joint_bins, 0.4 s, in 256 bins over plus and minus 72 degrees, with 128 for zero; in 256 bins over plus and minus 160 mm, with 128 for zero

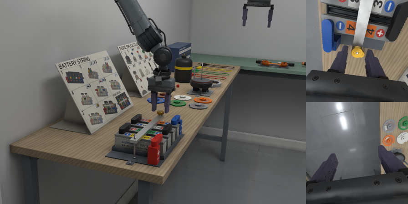R joints 118 -3 -124 118 -47 10 -153, 320 19 423, 0 0 -100, 0 100 0, 94. L joints -27 64 -79 109 22 -40 70, -67 317 104, 0 0 -100, 0 100 0, 42. Torso joints 769. Base. Camera -1301 -91 516, 90 32 -29, 34 -94 3

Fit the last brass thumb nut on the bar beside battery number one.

128 128 128 128 128 128 128 255 129 133 130 133 123 127 131 113 128 128 128 128
